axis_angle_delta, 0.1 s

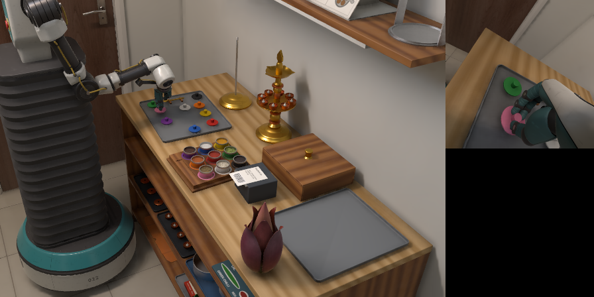R 434 -114 829, 0 0 -100, 25 97 0, 7, tips 15 36 124, 23 58 125, 6 57 125, -10 40 61, -21 40 55. Base. Camera -218 -1980 1924, 38 74 -56, 89 -45 2

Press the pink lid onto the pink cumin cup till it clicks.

position: -0.1 -1.6 4.1; rotation: 0.02 0.02 -1.00 3.0; gripper: 0.0; thumb: 0.2 1.5 -0.5; index: -0.2 -0.8 -0.3; middle: 0.0 -0.8 -0.3; ring: 0.0 0.0 -0.3; little: 0.0 0.0 -0.2
base: 0.0 0.0 0.0
